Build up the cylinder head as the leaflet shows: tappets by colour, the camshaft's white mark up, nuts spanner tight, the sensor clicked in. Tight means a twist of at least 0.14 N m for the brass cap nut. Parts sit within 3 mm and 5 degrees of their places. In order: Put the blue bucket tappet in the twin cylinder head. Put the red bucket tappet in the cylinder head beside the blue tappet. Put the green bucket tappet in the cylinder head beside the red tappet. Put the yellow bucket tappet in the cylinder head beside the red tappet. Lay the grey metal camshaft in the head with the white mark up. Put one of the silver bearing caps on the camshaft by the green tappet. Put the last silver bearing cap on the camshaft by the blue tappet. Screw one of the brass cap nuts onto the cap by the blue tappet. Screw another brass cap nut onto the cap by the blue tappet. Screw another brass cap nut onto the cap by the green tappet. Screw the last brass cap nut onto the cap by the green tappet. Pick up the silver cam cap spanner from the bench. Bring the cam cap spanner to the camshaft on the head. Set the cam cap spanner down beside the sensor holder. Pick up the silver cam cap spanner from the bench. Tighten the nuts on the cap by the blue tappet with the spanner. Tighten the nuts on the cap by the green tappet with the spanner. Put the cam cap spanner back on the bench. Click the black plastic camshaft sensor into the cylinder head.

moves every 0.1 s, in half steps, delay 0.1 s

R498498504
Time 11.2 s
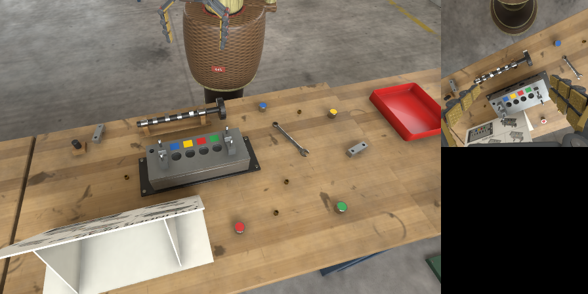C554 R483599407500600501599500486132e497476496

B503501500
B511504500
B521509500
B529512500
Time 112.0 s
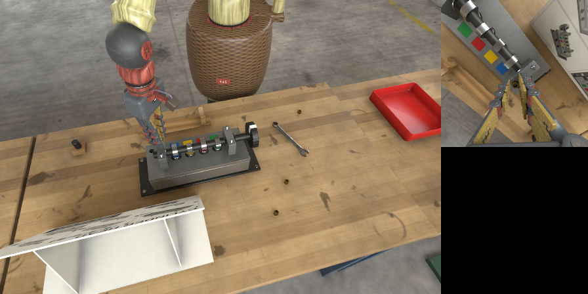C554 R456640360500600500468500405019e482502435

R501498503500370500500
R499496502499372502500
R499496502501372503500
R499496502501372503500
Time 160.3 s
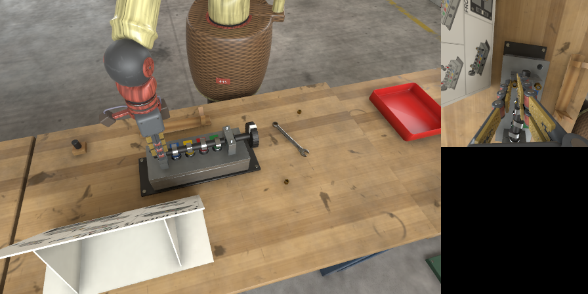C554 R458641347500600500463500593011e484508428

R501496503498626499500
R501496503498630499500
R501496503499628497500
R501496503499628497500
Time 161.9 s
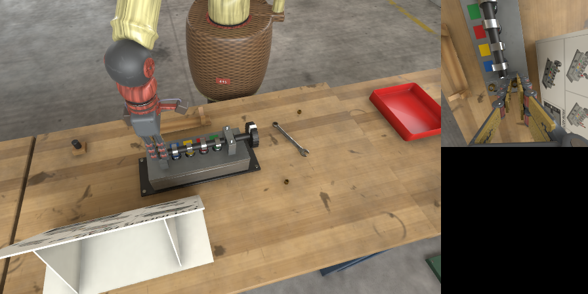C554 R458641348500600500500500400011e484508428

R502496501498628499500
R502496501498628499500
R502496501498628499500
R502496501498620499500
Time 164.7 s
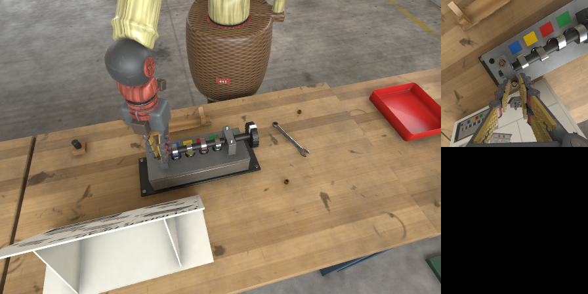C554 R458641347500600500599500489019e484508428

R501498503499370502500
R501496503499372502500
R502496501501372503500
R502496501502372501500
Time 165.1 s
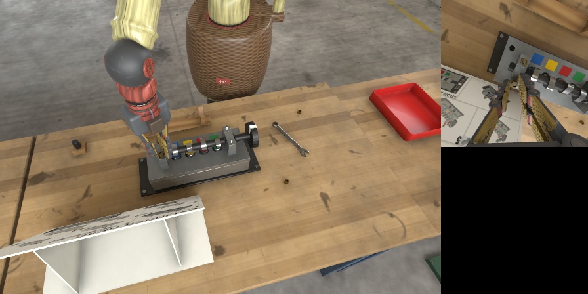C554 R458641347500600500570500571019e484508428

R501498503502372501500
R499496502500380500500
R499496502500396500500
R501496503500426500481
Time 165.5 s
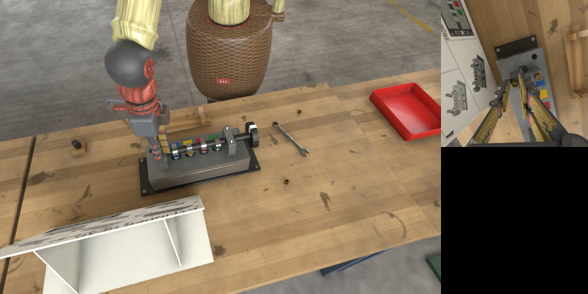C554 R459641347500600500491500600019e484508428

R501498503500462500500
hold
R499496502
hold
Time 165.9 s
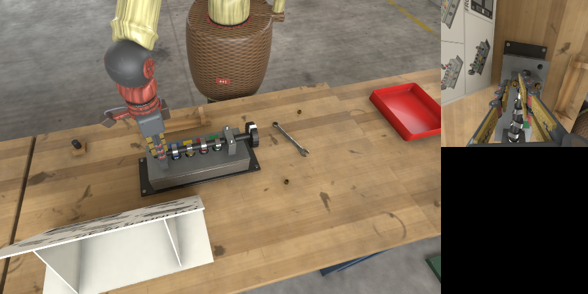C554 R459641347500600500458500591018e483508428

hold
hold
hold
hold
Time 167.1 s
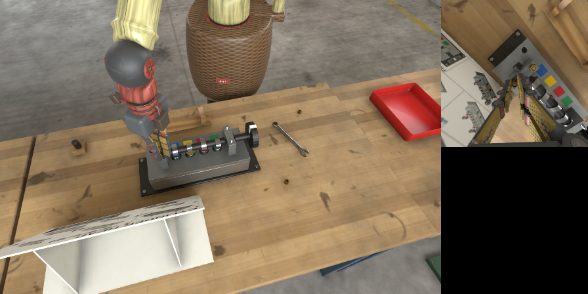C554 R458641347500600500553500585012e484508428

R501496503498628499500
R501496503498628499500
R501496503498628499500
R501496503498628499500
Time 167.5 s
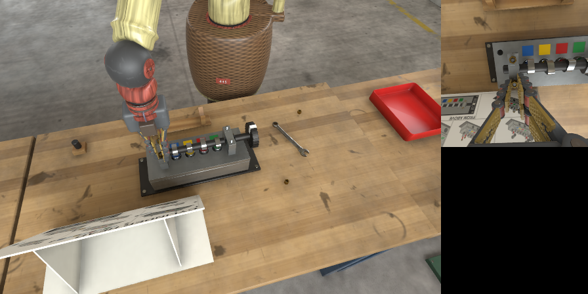C554 R458641347500600500599500511012e484508428

R501496503498628499500
R501496503498628499500
R501496503498628499500
R501496503498628499500
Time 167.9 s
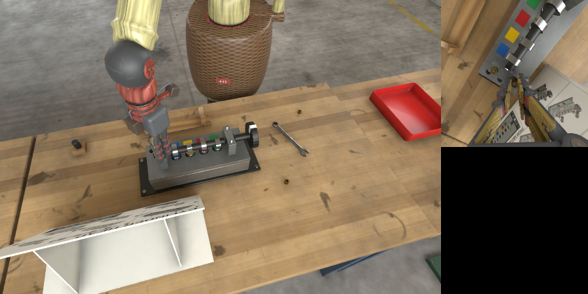C554 R458641347499600500562501422012e484508428

R501496503498630499500
R503496503496630498500
R504496502496628498500
R502496501498628499500
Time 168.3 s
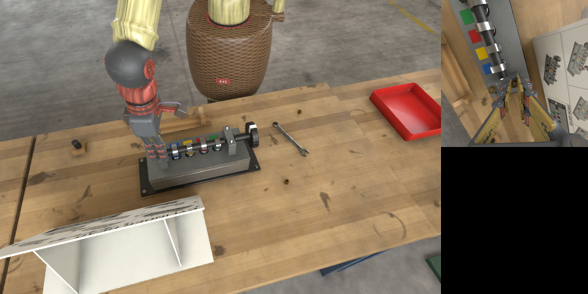C554 R458641347499600500489500401012e484508428

R502496501499628497500
R502496501498628499500
R502496501498626499500
R502496501498612499500
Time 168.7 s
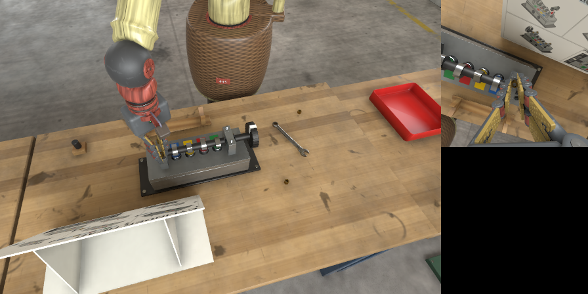C554 R458641347500600500416500447012e484508428

R502494501498592499510
R502494501498556499507
hold
hold
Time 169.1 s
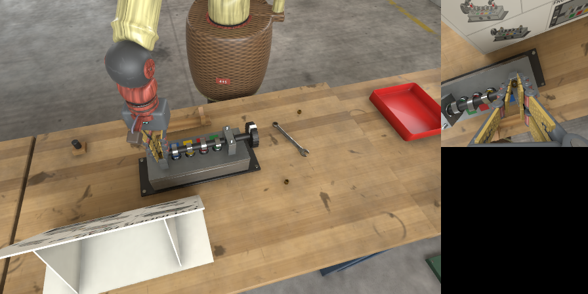C554 R458641347500600500400500508012e484508428

hold
hold
R499498502500492500500
R499498502500450500500
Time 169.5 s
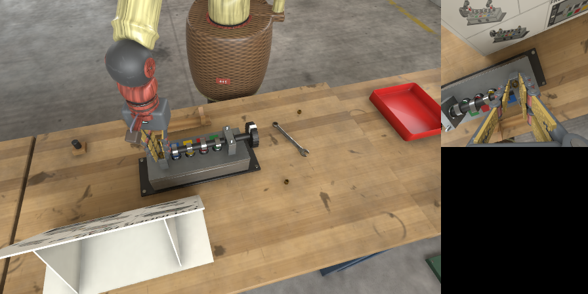C554 R459641347500600500400500509019e484508428

R501498503500404500500
R500496504500378500500
R500496504501372503500
R499496502501372503500
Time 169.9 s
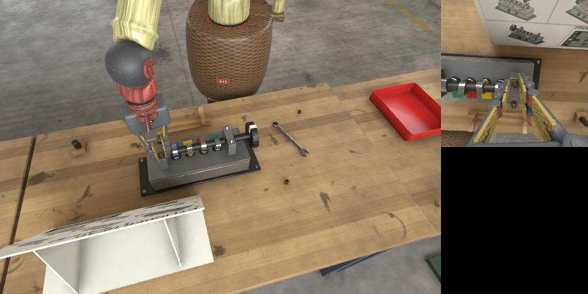C554 R459641347500600500410500456019e484508428

R501498503500372500500
R499498502500372500500
R498496504500372500500
R499496502501370503500
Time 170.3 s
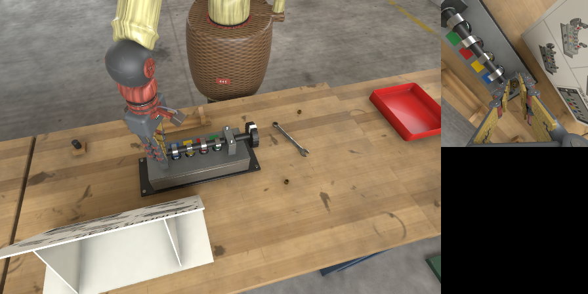C554 R459641347500600500478500402019e484508428

R499496502501370503500
R501498503502372501500
R499496502502372501500
R499496502500372500500
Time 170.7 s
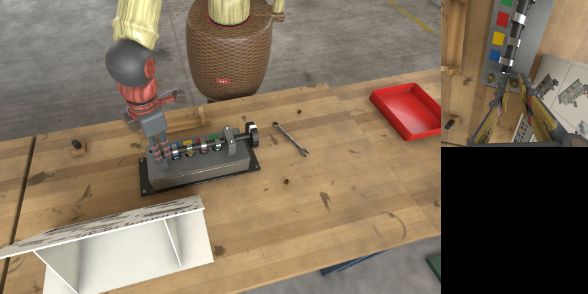C554 R459641347500600500563500422019e484508428

R500496500500372500500
R501496503500372500500
R501496503499372502500
R499496502499372502500
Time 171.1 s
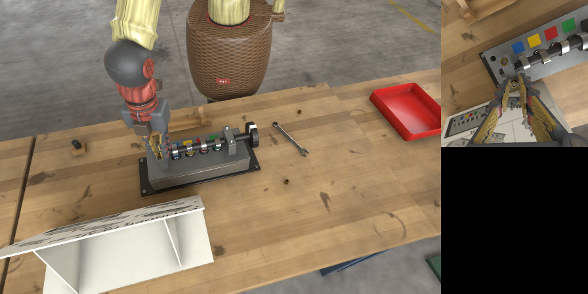C554 R459641347500600500600500500019e483508428

R499498502501376503500
R499498502502404501500
R502498501500438500481
R502496501500470500500
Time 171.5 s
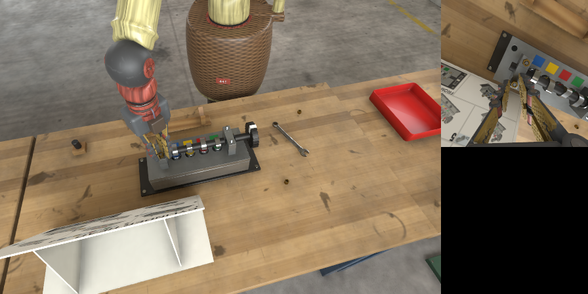C554 R458641347500600500568500573019e483508428

R501496503
hold
hold
hold
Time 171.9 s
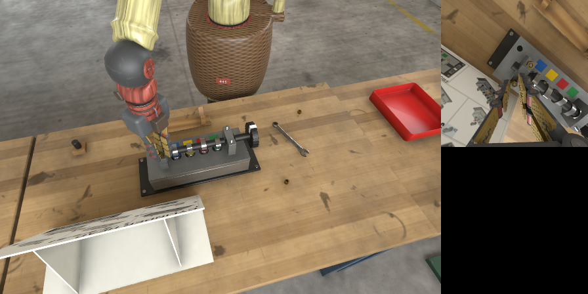C554 R459641347500600500558500582015e484508428

hold
hold
R499496502500508500500
R499496502498548499500
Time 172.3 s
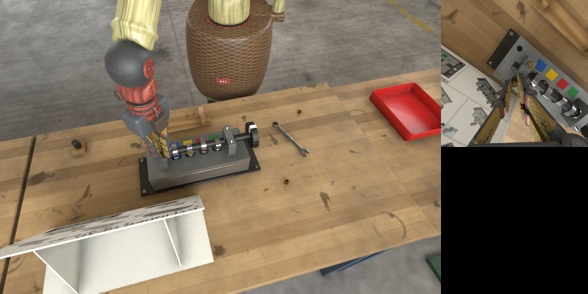C554 R459641347500600500558500581012e483508428

R499496502498594499500
R499496502498622499500
R499496502500628500500
R501496503498630499500
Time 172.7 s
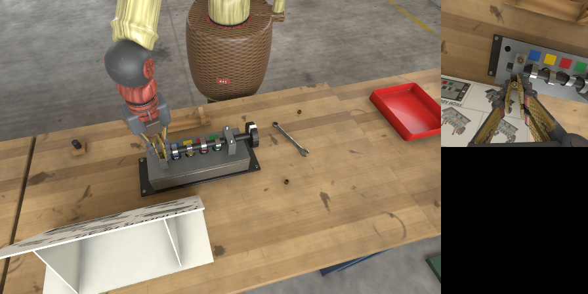C554 R458641347500600500592500540012e483508428

R500496504498628499500
R500496504498628499500
R501496503499628497500
R503496503499630497500
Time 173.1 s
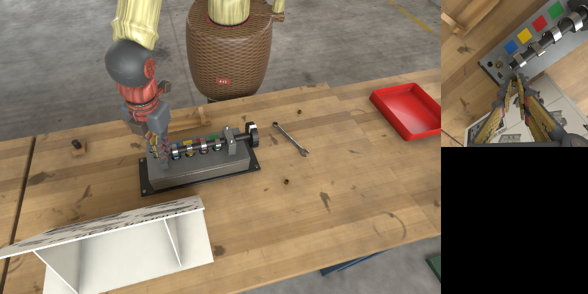C554 R458641347499600500588500453012e484508428

R503496503499628497500
R503496503499628497500
R503496503498628499500
R504496502498630499500
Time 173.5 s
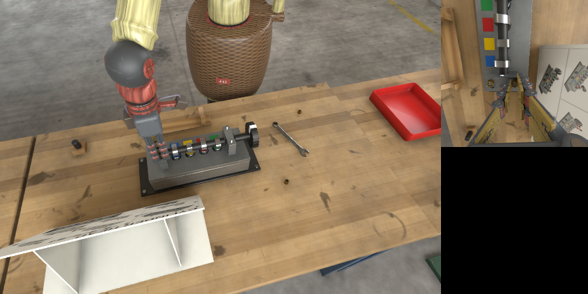C554 R458641347500600500519500402012e484508428

R504496502498630499500
R504496502499628497500
R504496502498620499500
R502496501498584499500
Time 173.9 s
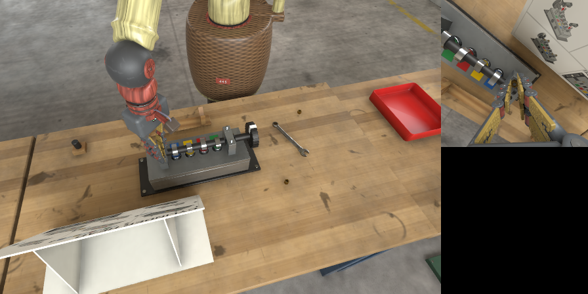C554 R458641348500600501435500424012e484508428

R503496499498542499500
hold
hold
hold
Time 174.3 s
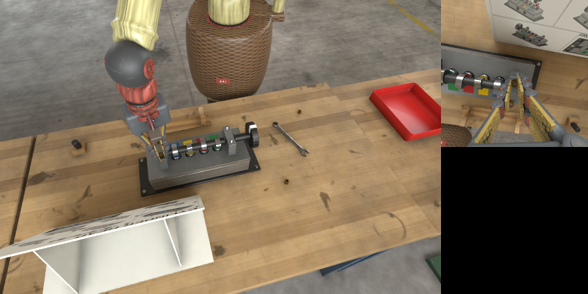C554 R458641348500600501411500455012e484508428

R503496499498500499510
R503496499498500499508
hold
hold
hold
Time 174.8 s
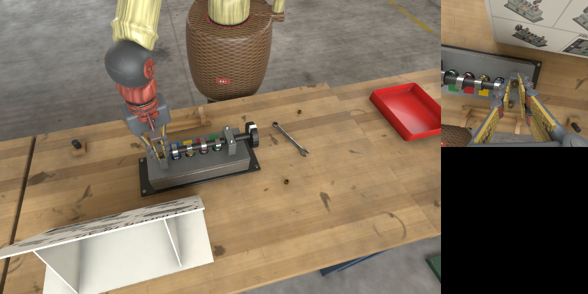C554 R459641347500600500410500455019e484508428

hold
hold
hold
hold
R501482503500500500506
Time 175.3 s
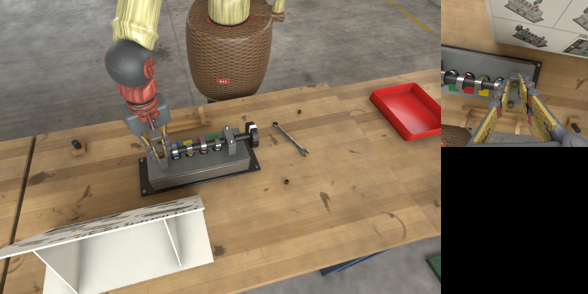C554 R459641347500600500411500455020e484508428

R503464503500496500500
R519438501500480500500
R543430501500460500500
R583440498499436502500
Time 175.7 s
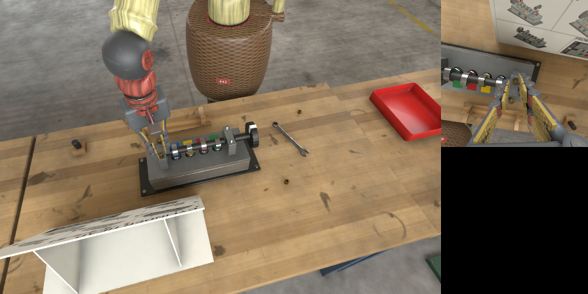C554 R460635347500600500413500451020e485505430

R616464498502418501500
R636488496502404501500
R639502493502398501500
R636514496500394500500
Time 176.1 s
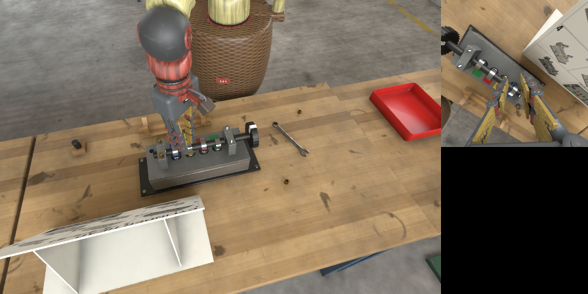C554 R484627346499600500458499409026e498500433

R632518496501392498500
R627524497501392498500
R625532496501392498500
R625540496500390500500
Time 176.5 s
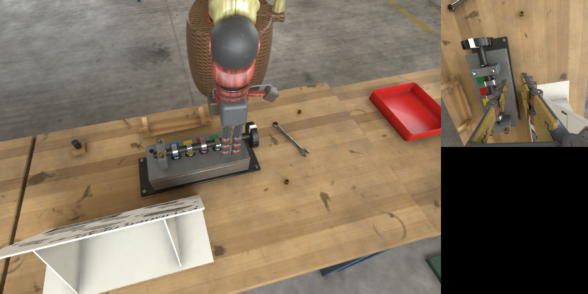C554 R507631345499600500523500403026e507501432

R625546496500390500500
R621558496501394498500
R614568496501398498500
R597582497499406497500
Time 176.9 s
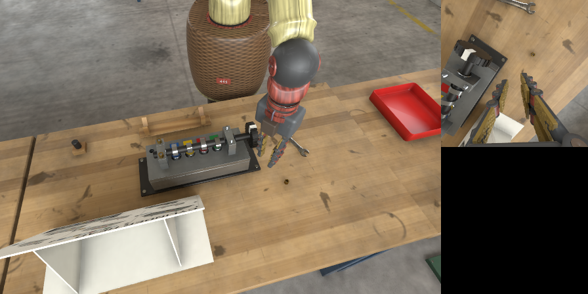C554 R533640344499600500584501445026e519507427

R576588499499418497500
R545580501499438497500
R523560501498458499500
R506536500498476499500
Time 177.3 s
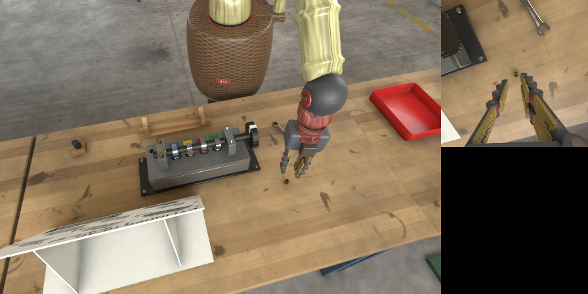C554 R549658343499600501600501500026e529518419

R501520503498488499500
R497508501
hold
hold
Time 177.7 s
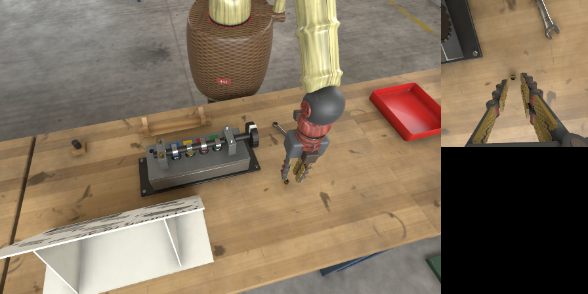C554 R550664343499600500599501512026e530522418

R499496502
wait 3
R497496503
R497496503500498500500
hold
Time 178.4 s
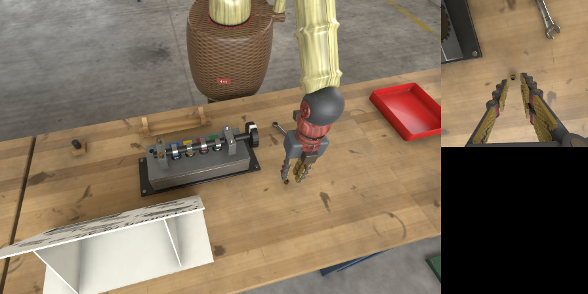C554 R550664343500600500599500511026e530522417

hold
R497498503500488500500
R497502503500472500500
R495510502500452500500
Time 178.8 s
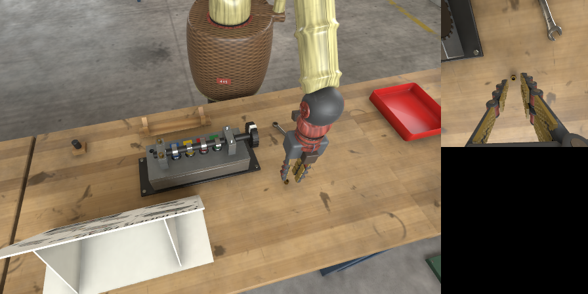C554 R550664343499600500598500517026e530522417

R495518502500442500500
R495528502500454500500
R497534503500476500500
R498528504
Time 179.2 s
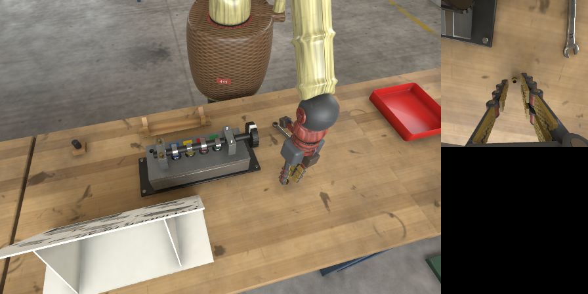C554 R549669343500600500588500548026e530524416

R498514504498498499474
R499500502
hold
hold
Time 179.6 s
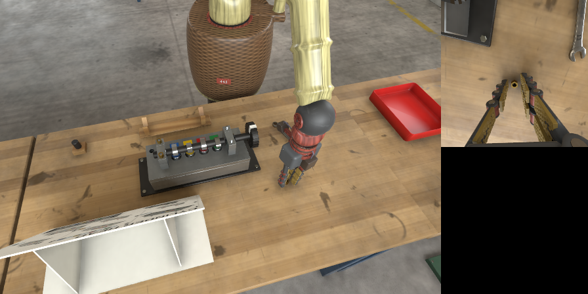C554 R549672343500600500587500550026e530527415

hold
hold
hold
hold
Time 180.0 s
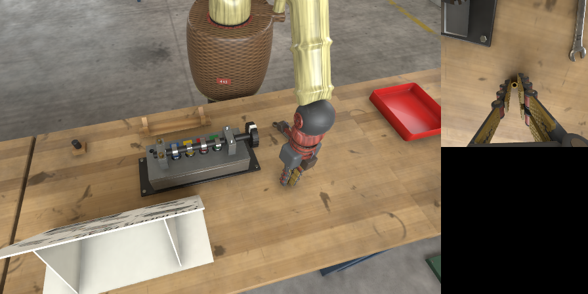C554 R549672343500600500587500550013e530527415

hold
hold
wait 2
R497484501500498500500
R497468501500492500500
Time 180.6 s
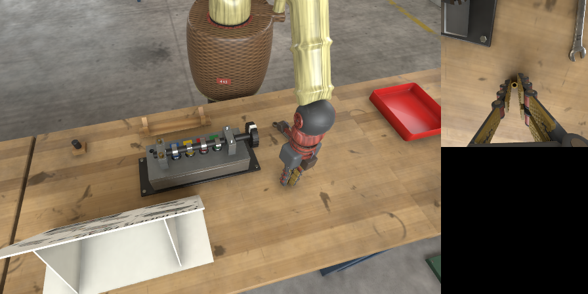C554 R549672343500600500587500550012e530527415

R496440500500474500500
R490420504500452500500
R476396501500428500500
R460388503502412501500
